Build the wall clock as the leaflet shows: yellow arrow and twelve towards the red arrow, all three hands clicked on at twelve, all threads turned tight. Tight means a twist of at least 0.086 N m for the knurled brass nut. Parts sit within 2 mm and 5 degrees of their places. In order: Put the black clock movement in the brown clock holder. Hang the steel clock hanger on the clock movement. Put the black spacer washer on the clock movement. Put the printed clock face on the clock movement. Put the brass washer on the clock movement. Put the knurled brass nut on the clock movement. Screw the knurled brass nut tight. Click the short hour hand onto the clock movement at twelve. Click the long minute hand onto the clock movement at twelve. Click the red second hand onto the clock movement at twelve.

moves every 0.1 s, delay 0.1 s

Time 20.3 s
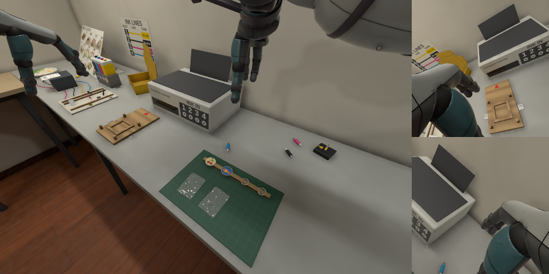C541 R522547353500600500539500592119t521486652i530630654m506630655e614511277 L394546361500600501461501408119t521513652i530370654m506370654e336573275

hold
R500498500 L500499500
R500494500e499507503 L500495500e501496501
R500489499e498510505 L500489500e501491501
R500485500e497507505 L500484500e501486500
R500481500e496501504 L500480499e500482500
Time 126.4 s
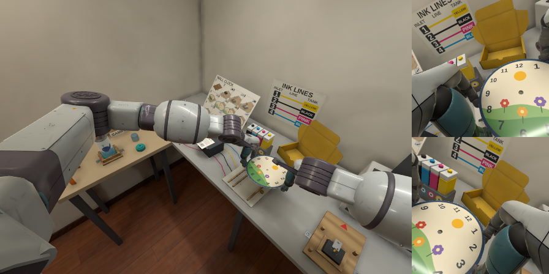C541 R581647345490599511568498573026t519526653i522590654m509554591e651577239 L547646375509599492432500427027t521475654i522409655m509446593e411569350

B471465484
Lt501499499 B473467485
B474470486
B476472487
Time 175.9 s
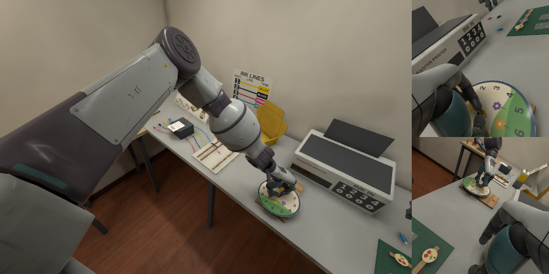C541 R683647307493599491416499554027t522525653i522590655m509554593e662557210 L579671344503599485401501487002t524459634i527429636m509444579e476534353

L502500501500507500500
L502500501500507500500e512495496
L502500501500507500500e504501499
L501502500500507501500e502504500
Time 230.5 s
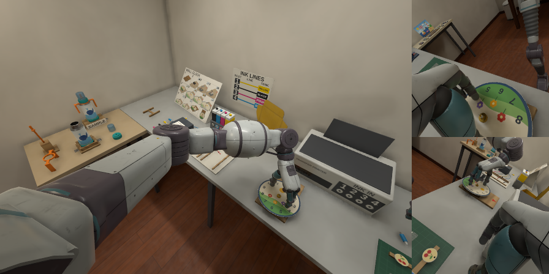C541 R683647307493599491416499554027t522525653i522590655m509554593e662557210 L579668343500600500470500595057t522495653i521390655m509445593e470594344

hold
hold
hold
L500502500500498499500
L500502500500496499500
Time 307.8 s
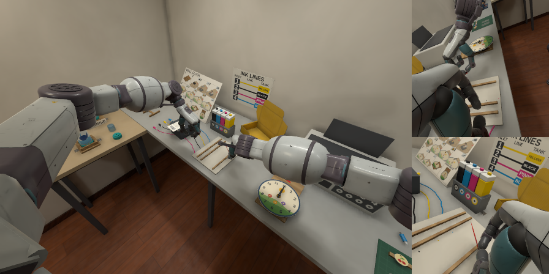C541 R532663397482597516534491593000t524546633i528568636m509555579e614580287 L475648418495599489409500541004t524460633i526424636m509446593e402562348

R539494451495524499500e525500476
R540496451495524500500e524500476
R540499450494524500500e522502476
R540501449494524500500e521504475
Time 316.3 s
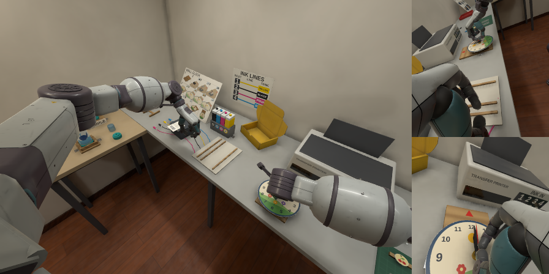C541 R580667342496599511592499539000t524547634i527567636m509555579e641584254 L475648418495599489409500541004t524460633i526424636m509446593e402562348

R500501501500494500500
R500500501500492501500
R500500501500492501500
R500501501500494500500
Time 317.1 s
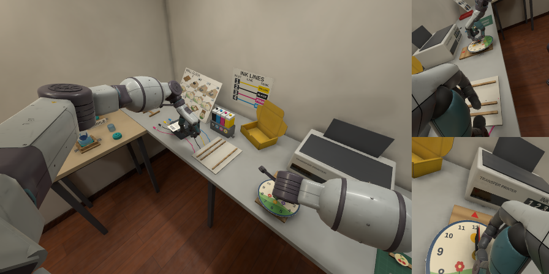C541 R580667343494599510586500552000t525547634i527567636m509555579e644582250 L475648418495599489409500541004t524460633i526424636m509446593e402562348

Rt500504498i501496498
R500500501t500499500i499500500
Ri498501500
Rt501498500i499502500
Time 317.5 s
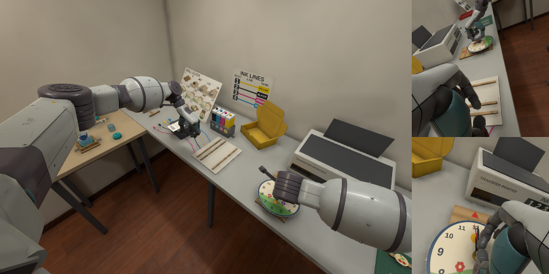C541 R580667343494599510586500552000t524546634i528567636m509555579e644582250 L475648418495599489409500541004t524460633i526424636m509446593e402562348

Ri499502500
Rt500497500i499505500m500499504
Rt499495500i499507500m500500507
Rt499497500m500500507
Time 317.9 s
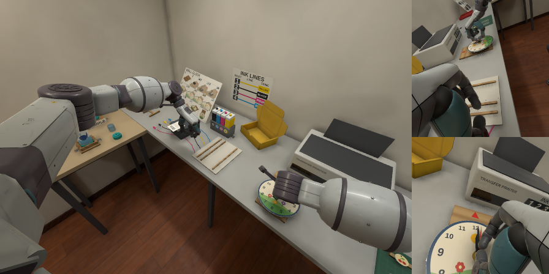C541 R580667343494599510586500552000t525543634i527571636m509555582e644582250 L475648418495599489409500541004t524460633i526424636m509446593e402562348

Rm500500507
Rt500500499m500499506
Ri500500499m500500505
hold
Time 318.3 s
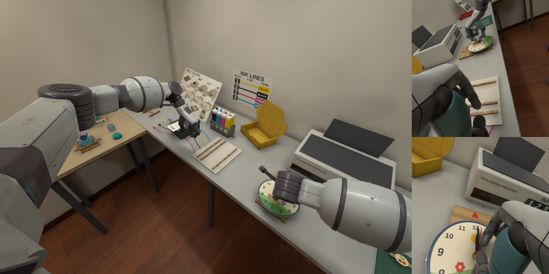C541 R580667343494599510586500552003t524541633i526575636m509554591e644582250 L475648418495599489409500541004t524460633i526424636m509446593e402562348

hold
hold
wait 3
R500499499500507500500e496501507
R499499499500515500500
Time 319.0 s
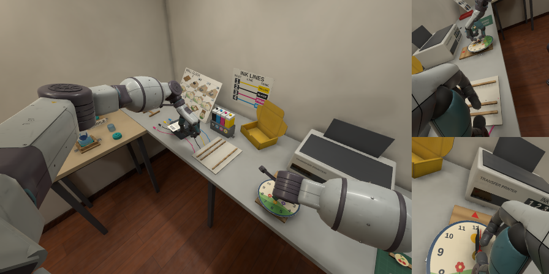C541 R580667343494599510586500551003t524541633i527575635m509555592e644582250 L475648418495599489409500541004t524460633i526424636m509446593e402562348

R498499499500519500500
R499500499500520499500
R498500500500520499500e486511515
R499501499499520499500
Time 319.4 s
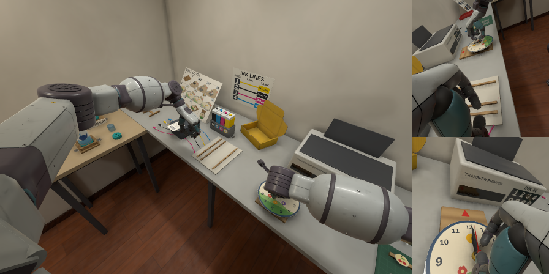C541 R579667342497599512597500523003t524541633i527575635m509555592e638587256 L475648418495599489409500541004t524460633i526424636m509446593e402562348

R499500500499519500500
R499501499499518499500
R499501500499512499500
R499501500
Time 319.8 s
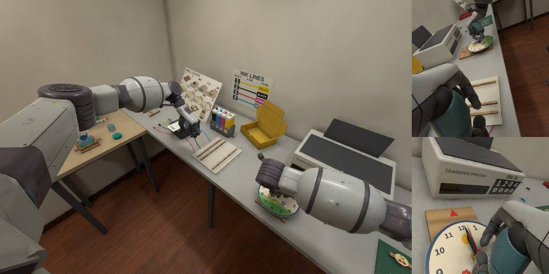C541 R579667342500599512600500500003t524541633i527575635m509555592e633592260 L475648418495599489409500541004t524460633i526424636m509446593e402562348

hold
hold
hold
L507499496499500500500t500501500i500498500
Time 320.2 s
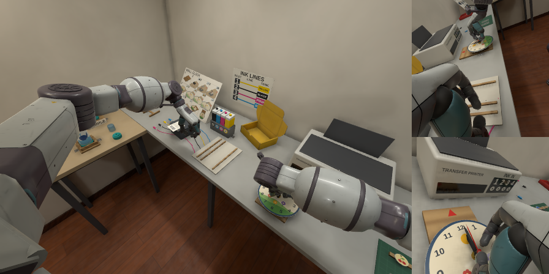C541 R579667342501599511600499499003t524541633i527575635m509555592e633592260 L475648418495599489409500541004t524460633i526424636m509446593e402562348

L514497493497499501500t500505500i499495499
L520496489496498502500t500508500i499492499
L523496488496498502500t500511502i499490500
L527497486496498502500t500511502i498489500e512497505
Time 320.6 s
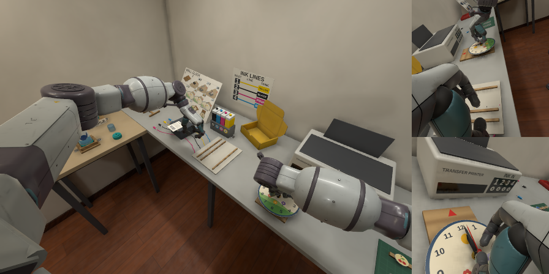C541 R579667342501599511600499499003t524541633i527575635m509555592e633592260 L481647415493599485408500539013t524466633i526418635m509446593e404562349

L530498485495498502500t500511504i498489504e515497505
L533498483494498502500t497511509i498490509e517499506
L537499481493498502500t496510513i498493512e518502506
L538499480493497502500t498509514i498495514e519502506
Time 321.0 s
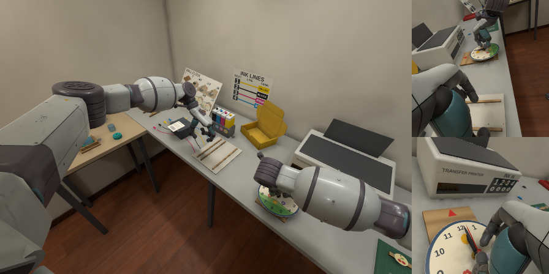C541 R579668342501599511600499499003t524541633i527575635m509555592e633592261 L493646408491597477407500537035t522480641i523403642m509446593e409562351

L538499481494497502500t501508509i499491510
L538499481494498502500t502511505i499488505
L538502480494498502500t503511501i500488501
L538501481494497502500t502511500i500489500e523503505
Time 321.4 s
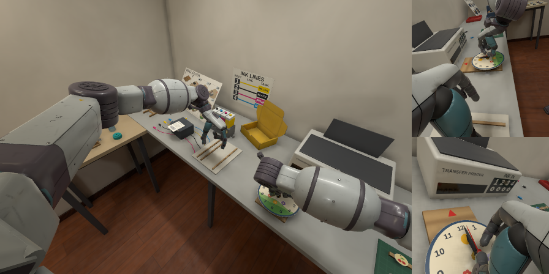C541 R579668342501599511600499499003t524541633i527575635m509555592e633592261 L509646400488594468406500534055t522493653i521390655m509446593e418563353

L538500481494497502500t501512500i500489500e524501505
L538501480493498502500t498509500i500492500e526503504
L538502480493498502500e526507503
L538502481494497502500e525507502
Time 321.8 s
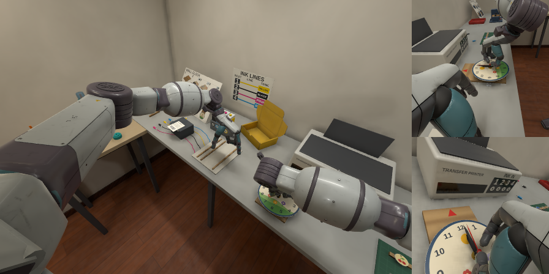C541 R579667342501599511600499499003t524541633i527575635m509555592e633592260 L524646391487590459405500530075t523507653i521377654m509446593e428564355

L538501482494497501500t499500500e526506501
L537503481494497501500e527507500
L537504480494498501500e527509500
L537505480494498502500e527510499
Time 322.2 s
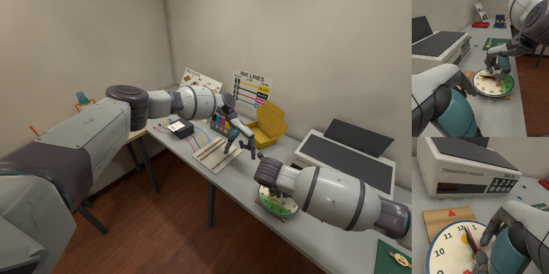C541 R579667342501599511600499499003t524541633i527575635m509555592e633592261 L542647382486585450404500526075t522507653i521377655m509446593e442568355

L538505480494497502500e528510498
R500499502 L538505480494497501500e528510497
L537506479494497501500e528512496
R499502500 L536510478493497501500e527521493
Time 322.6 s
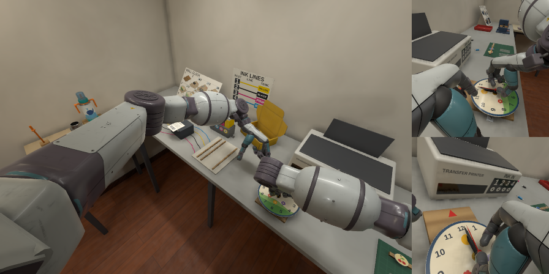C541 R579667343501599511600499499003t524541633i527575635m509555592e633592261 L555648375486581443403500523075t522507653i521377655m509446593e451571355

L535510478493497501500e527523492
L534511479494498501500
L533513478494498501500
R500500500 L530514479494497501500
